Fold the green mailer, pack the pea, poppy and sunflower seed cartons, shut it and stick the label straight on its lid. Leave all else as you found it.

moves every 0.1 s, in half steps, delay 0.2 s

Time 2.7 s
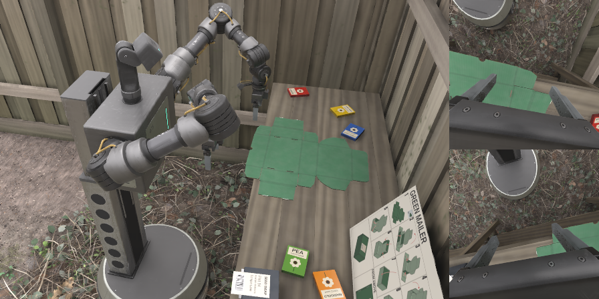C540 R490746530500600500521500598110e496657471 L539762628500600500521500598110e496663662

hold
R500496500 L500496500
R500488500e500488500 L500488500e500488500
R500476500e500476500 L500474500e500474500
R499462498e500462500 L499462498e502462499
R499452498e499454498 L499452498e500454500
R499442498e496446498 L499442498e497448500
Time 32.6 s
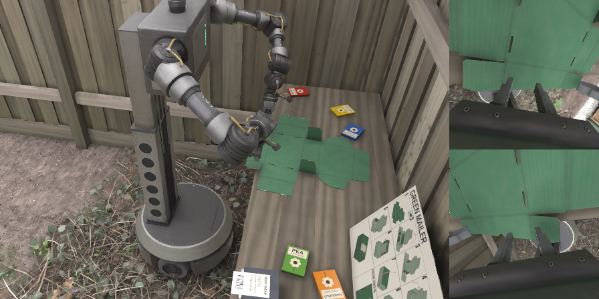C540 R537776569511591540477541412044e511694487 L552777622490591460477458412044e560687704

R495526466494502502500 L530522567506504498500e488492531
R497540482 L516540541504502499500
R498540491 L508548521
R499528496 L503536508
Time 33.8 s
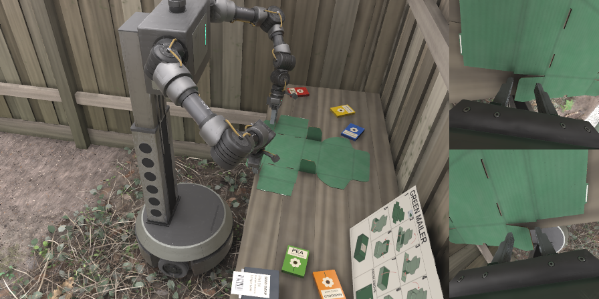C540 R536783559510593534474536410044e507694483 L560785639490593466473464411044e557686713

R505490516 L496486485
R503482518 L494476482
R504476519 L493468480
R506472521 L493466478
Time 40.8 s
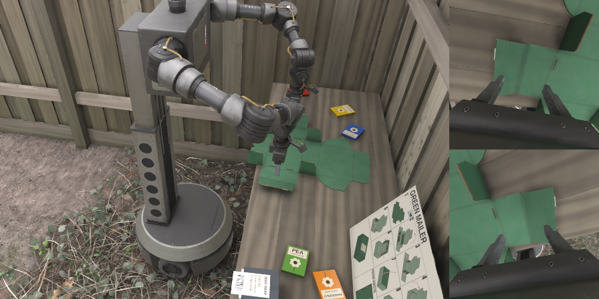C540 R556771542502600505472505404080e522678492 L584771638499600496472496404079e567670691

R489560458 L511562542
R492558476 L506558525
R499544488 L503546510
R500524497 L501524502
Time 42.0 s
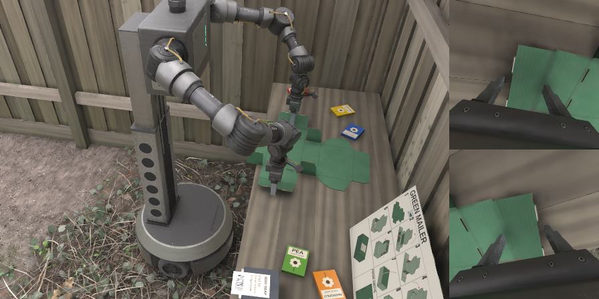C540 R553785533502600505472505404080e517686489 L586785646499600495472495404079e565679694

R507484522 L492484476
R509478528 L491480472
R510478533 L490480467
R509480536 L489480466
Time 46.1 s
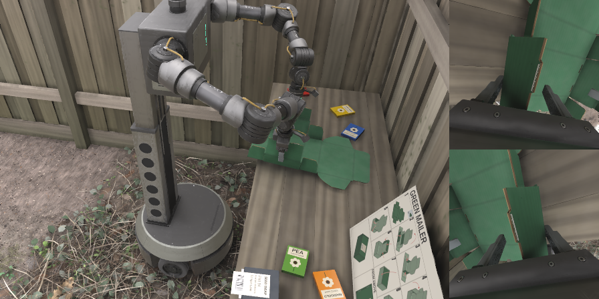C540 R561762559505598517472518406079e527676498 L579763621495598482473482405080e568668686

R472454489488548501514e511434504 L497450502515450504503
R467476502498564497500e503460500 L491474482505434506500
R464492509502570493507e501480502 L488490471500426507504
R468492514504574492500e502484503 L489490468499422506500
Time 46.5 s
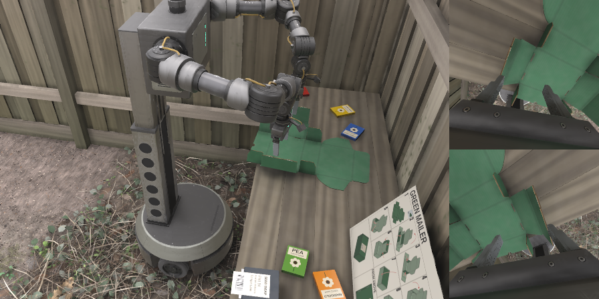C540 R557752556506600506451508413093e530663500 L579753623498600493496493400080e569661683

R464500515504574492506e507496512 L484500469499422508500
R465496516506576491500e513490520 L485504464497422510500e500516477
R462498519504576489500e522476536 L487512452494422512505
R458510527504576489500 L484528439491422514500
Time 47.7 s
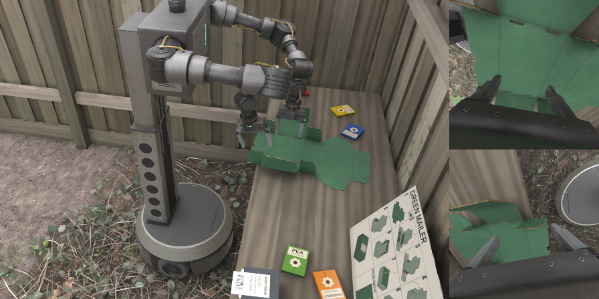C540 R535767570526596492407527526106e541668530 L571772592493597475596500472092e564686666

L496520491
hold
hold
hold
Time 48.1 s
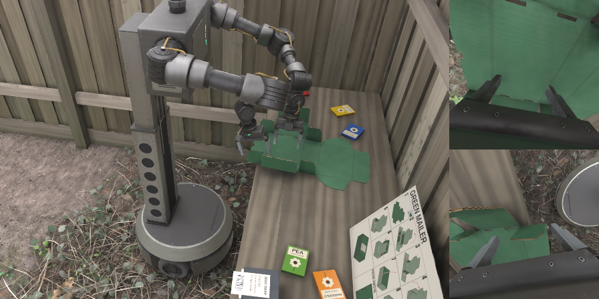C540 R535773569526596492407527526106e540674529 L570778588493597475596500472092e562690661

R501514502 L496526491
R502528506502502499500 L491550484500502500500
R502538509 L489556488
R504534509 L496540495
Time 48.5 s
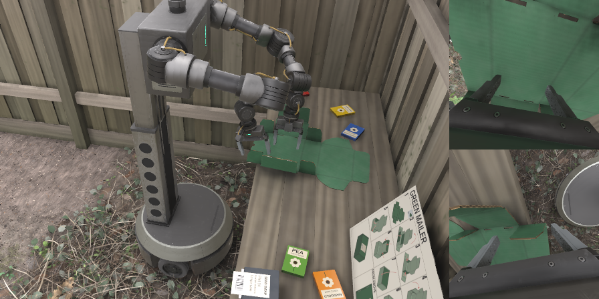C540 R535775570526596492407527526106e540674529 L569781588493597475596500472092e562690661

R506526505 L498528501
R512514499 L498524501
R515498494 L498522501
R521482492e504474495
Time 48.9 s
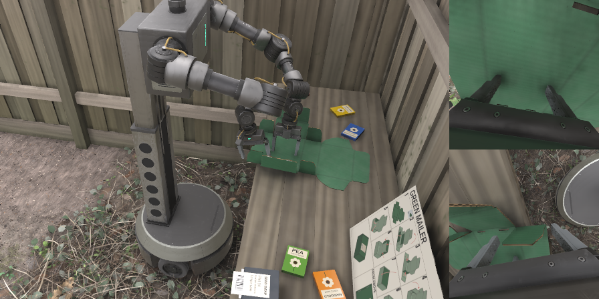C540 R536781571527596492408528527106e539680530 L569788587493597475596500471092e560695658

R522470493
R519464496
R522460496
R528458494
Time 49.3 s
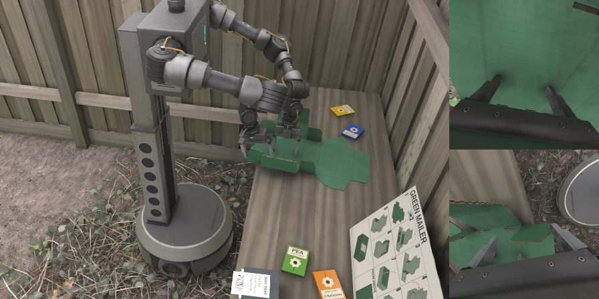C540 R539777570527596492408528527107e540677528 L569788587493597475596500471092e559695658

R536460491
R544460489
R553468488
R559476486499502498500
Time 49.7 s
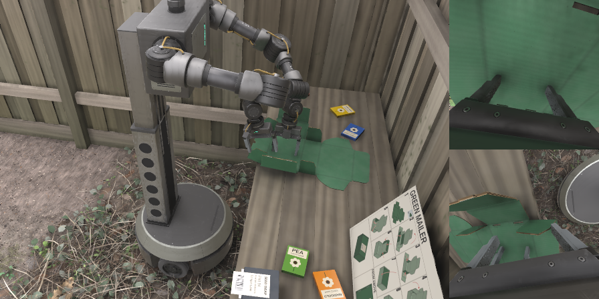C540 R543769569526596493408527527107e540670526 L569788587493597475596500471092e559695658

R562486486
R564494485e498482491
R560504483e497492490
R555510484
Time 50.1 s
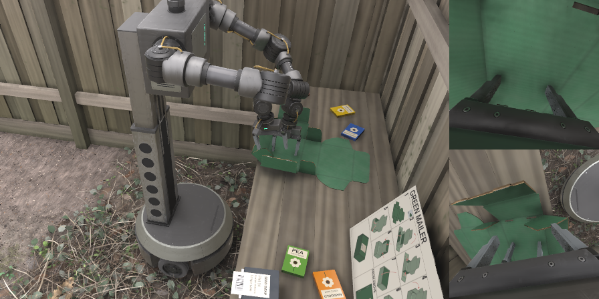C540 R553764567526596492408527528107e540664522 L569788587493597475596500471092e559695658

R548518484
R544522485
R536524488
R527524490
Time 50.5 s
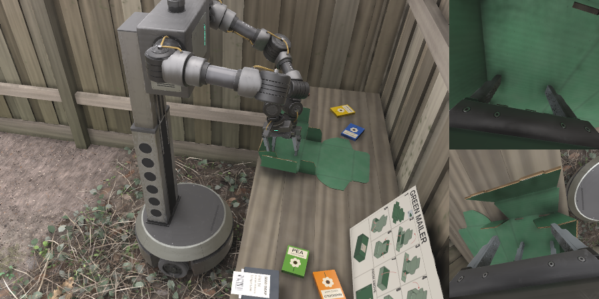C540 R563765564526596492408527528106e539663520 L569788587493597475596500471092e559695658

R515520494
hold
R503514498499500498503
hold
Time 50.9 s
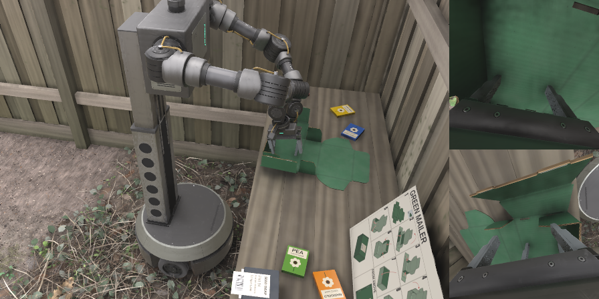C540 R567767563526596492408527528105e539664520 L569788587493597475596500471092e559695658

hold
hold
R499512498
hold
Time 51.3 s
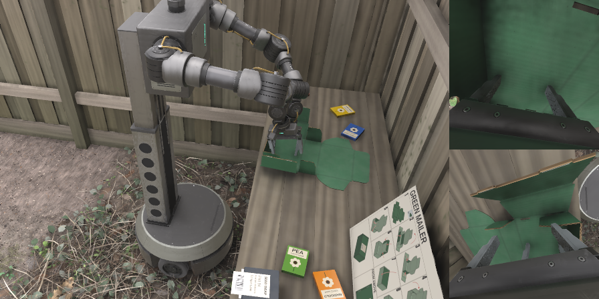C540 R567766563526596492408527528107e539664520 L569788587493597475596500471092e559695658

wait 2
R499488498501500504497
R503466498503500508477
R530462490502500503500
R554478482499500496460e501478494
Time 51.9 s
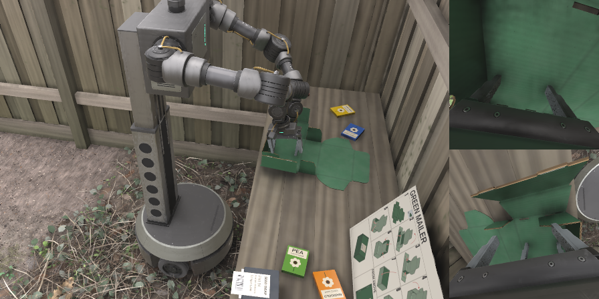C540 R567763563523597493407524528106e539662519 L569788587493597475596500471092e559695658

R577498472497500492468e502490506
R587506470496500488460
R593510468495500486472
R592512469496500485462
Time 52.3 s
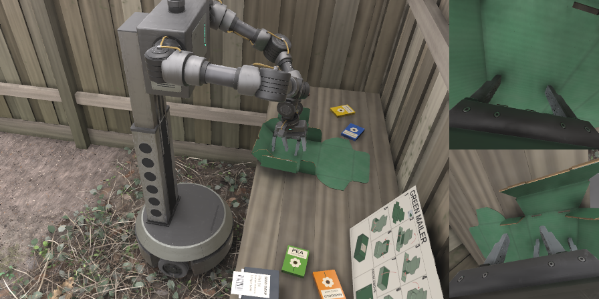C540 R577761560526596492408527528056e539659519 L569788587493597475596500471092e559695658

R591512472496500485500
R587514470498500487479
R570528477497500490500
R550544483497500492500e505534526
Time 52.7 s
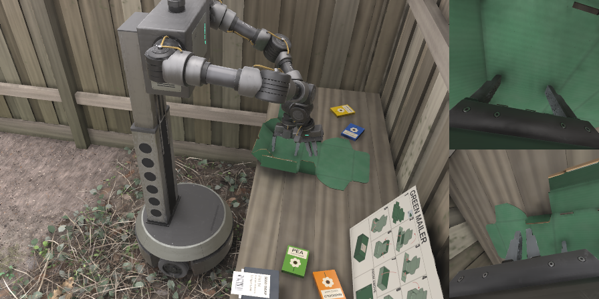C540 R594762554535593489411536527004e540662521 L569788587493597475596500471092e559695658

R524564495
R510570497
R500554500
hold
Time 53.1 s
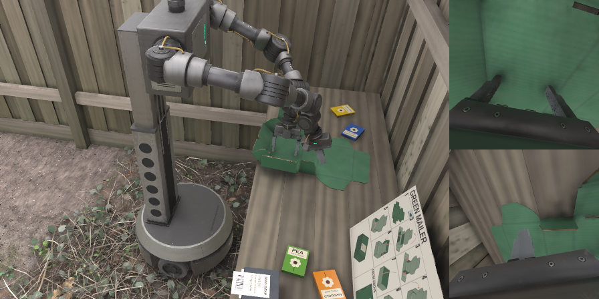C540 R603773551538592488412540526000e540672526 L569788587493597475596500471092e559695658

hold
hold
hold
hold
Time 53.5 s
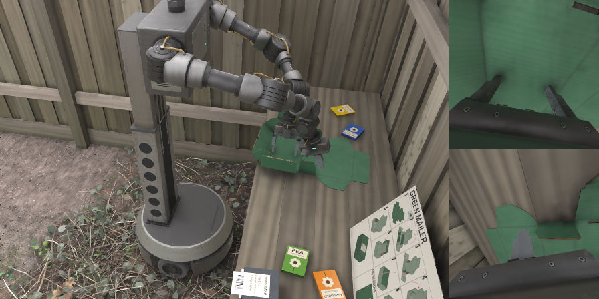C540 R602775551539591488413541526000e540674527 L569788587493597475596500471092e559695658

R504504499
R506506498
hold
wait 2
R500524500
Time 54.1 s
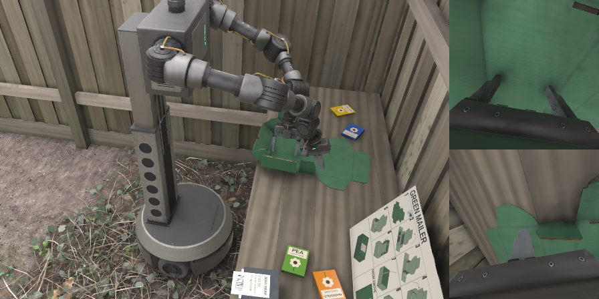C540 R603776551539591488413541526000e540674527 L569788587493597475596500471092e559695658

R498542501e491540502
R491544502e490542497
R490522503
R484506505
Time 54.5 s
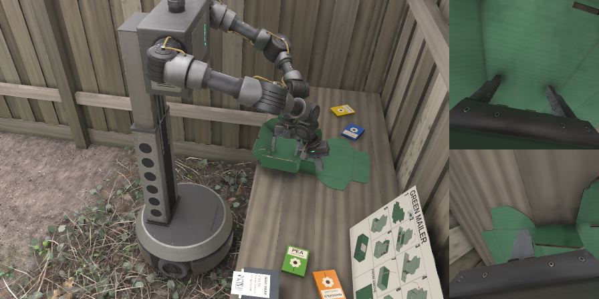C540 R602781551539591488412540526000e539678528 L569788587493597475596500471092e559695658

R478496507
R473486508
R472482509
R473478510503500508500
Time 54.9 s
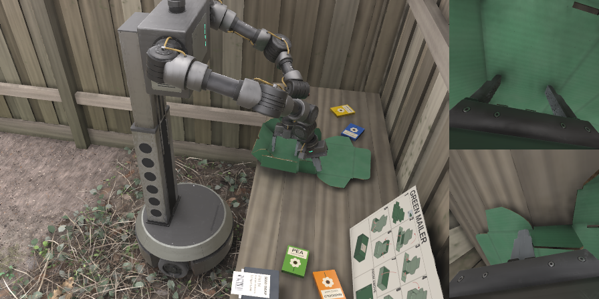C540 R600779552540591488413541526000e539679526 L569788587493597475596500471092e559695658

R473476510505500514500
R470474510506500521500
R467474512506500525500
R460476517509500528500
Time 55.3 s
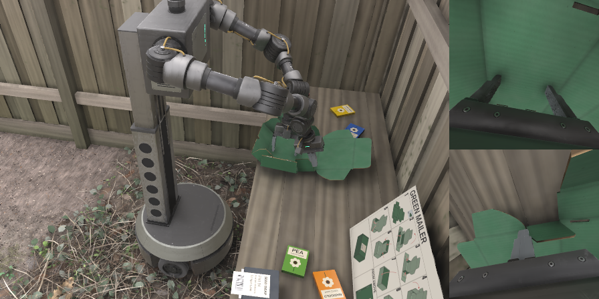C540 R595774553535593489411536527000e539675523 L569788587493597475596500471092e559695658

R457482520510500530500
R454490519509500526500
R452498519506500521500e501488502
R453504518506500518500
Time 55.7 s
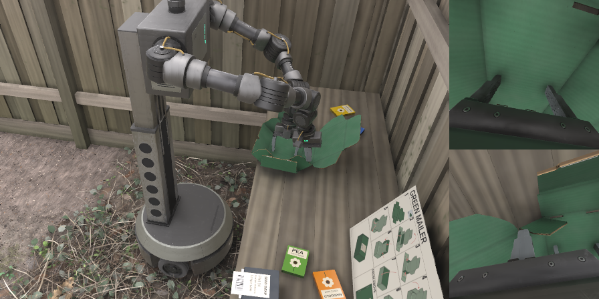C540 R588770556518598494406519529000e539671522 L569788587493597475596500471092e559695658

R455512516506498521500 L500514503
R461518514507500522500 L504472515e516474521
R466522511506500525500 L508424531504500499500e529446538
R472524509506500525500 L518386547508500497500e536420545
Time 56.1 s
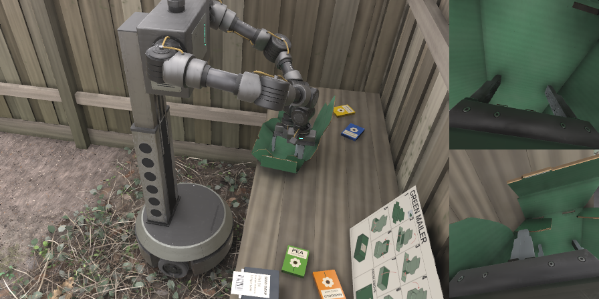C540 R579770559505600498404505529000e539669523 L568787588492597476596500471092e560694659

R473526508507500522500 L515382564515500494493e531420544
R478524507502500503500 L503402580518500487500e524430552
R481524504496498485500 L488428591517498480481e520430560
R484520505492498473500 L465458604513498470500e514434559
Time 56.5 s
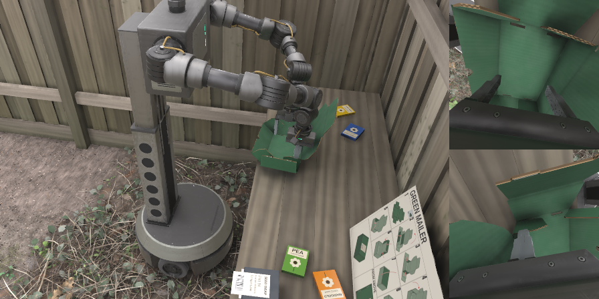C540 R575771561495600501405495529000e540671524 L570765599497599483596498471092e566680668

R484518505491500472500 L449480608511498464472e511442552
R485516504495500484500 L443506600508498467500e505458524
R491516502 L453520580506498471500e502478496
R494516499501500502500 L470520547e500492490
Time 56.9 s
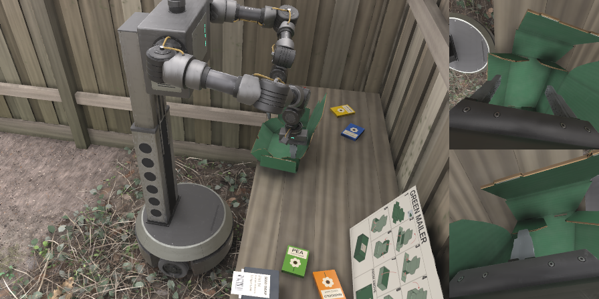C540 R573771561513599496405514529000e538670520 L563760617517598490594481472090e568671677

L489510518e499500496
Le499498498
hold
hold
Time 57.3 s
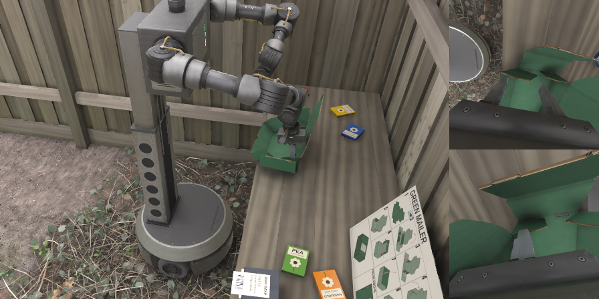C540 R573771561515599495405516528000e538670519 L558763625526596491592472472064e568668677

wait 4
L502502499
hold
hold
hold
L508514497
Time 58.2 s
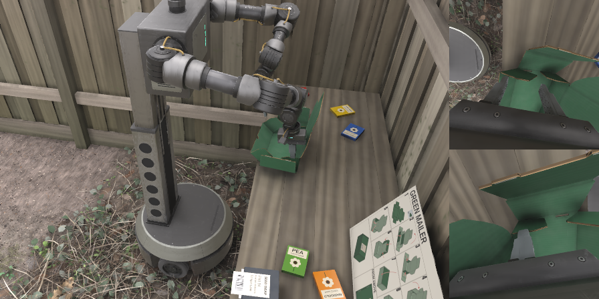C540 R573771561515599495405516528000e538670519 L558763625526596492592473472064e569668677

L516526495502502499500
L533522488
L546510481
L554502479
L553506480
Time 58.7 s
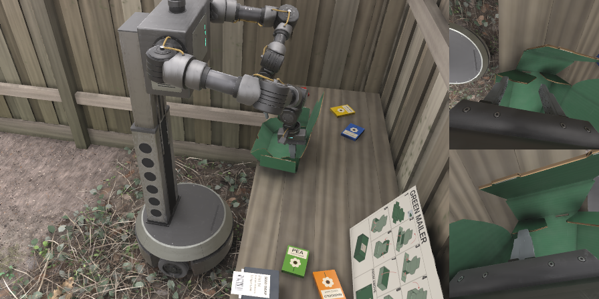C540 R573771561515599495405516528000e538670519 L561766624526596492592472471064e568670677

L552512483
L548518484498500501500
L542524486502500509500
L533528490505500516500
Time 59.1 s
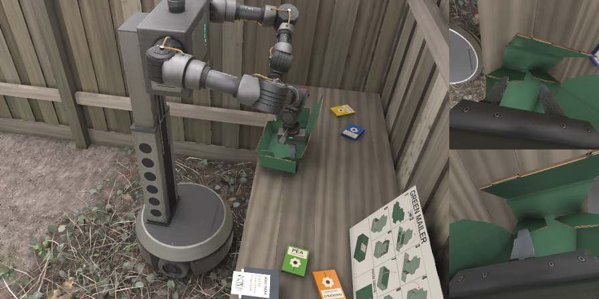C540 R573771561515599495405516528000e538670519 L571766621526596492592473471064e568670677

L521528494507500522500
L510526497506500525500
L503524500508500527500
L501522502508500524500
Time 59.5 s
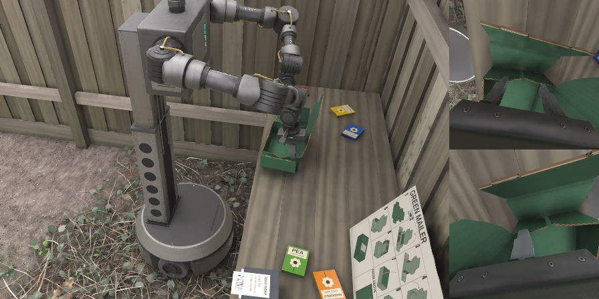C540 R573771561515599495405516528000e538670519 L577769619516599495594483470064e568671675

L500518503506500515500
R494516499
hold
L498514501500500500500
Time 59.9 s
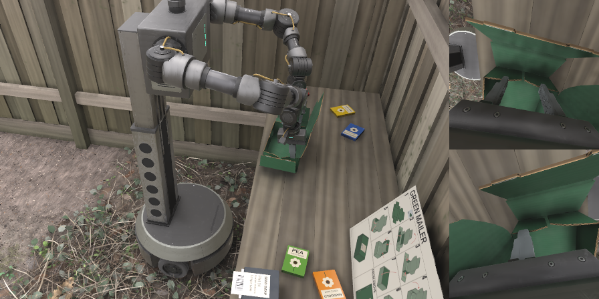C540 R573771561515599495405516528000e538670519 L578771618500600500595500470064e568672670

hold
hold
R480476503501494504500
R465438504502484503510
R463420500503464500507
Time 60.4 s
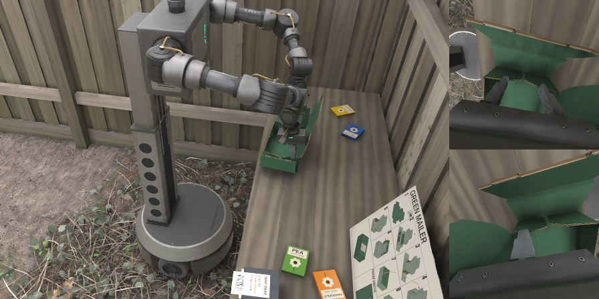C540 R573771561515599495405516528000e538670519 L578771618500600500595500470064e568672670

R465432494504446499510
R466448491504434499500e483448450
R468456487503428498500
R470466480501424494500
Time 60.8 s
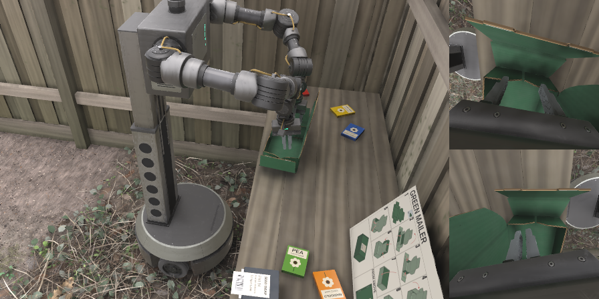C540 R565757561515599502401515502010e536662512 L578771618501600500595499470064e568672670

R474474469500426490500 L497514502500500500505
R481484454499426486503 L498516504
R484494442496428481497
R488500437495428476500 L496520505
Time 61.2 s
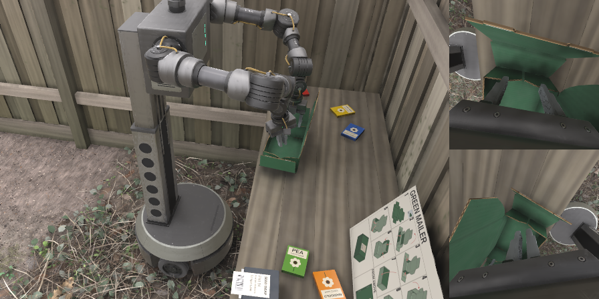C540 R559750555519598511417522449013e528653497 L578771618501600500595499470068e568672670

R488502437495430476487e430502417
R489508436499434476500e421512414
R490520437503444478500
R491548444511462482500
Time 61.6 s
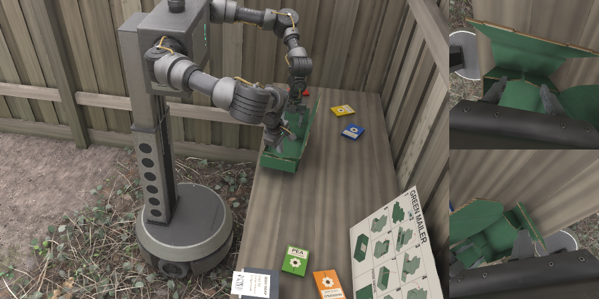C540 R556750545526595518449529419000e519654485 L578771618501600500595499470068e568672671

R493570458515480486507
R501584484514492492500
R508580507
R508554517
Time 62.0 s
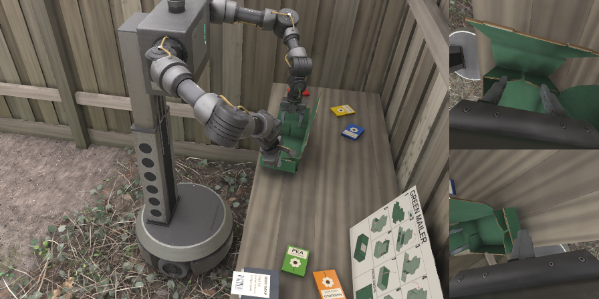C540 R554760534532590531472540413000e503662471 L578771618501600500595499470068e568672671

hold
R502504503
L496520505501500502500
hold
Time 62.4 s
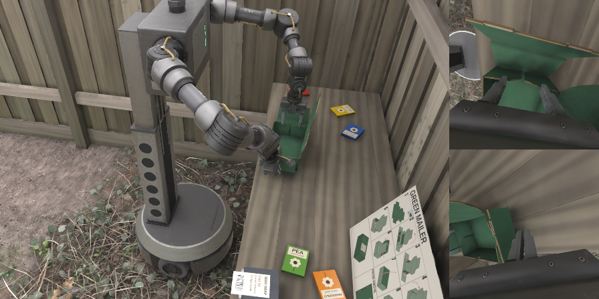C540 R555769536532589533473542413004e503671472 L578771618501600499595499470068e568672671

hold
hold
R503500500
hold
R504498502
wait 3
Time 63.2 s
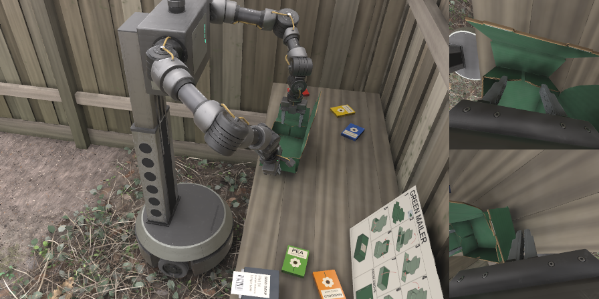C540 R555769536532589533473542413004e503671472 L578771618501600500595499470068e568672671

R505524514500500500511e514512512
R509542528e525526524
R515532546506500498500e526526525
R521502554512500496500e514520515
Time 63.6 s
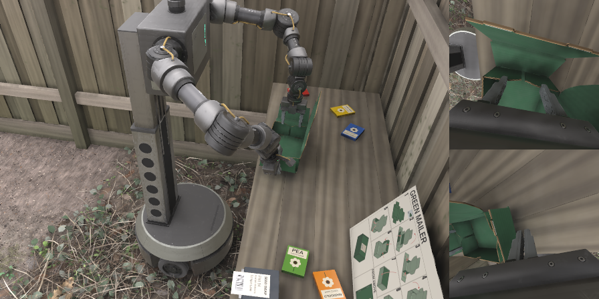C540 R555769537532589533473542413004e504671472 L578771618501600500595499470068e568672671

R520484553522500493500e497518502
R515484546528500491500
R513488540533500490500
R514490542533500490500
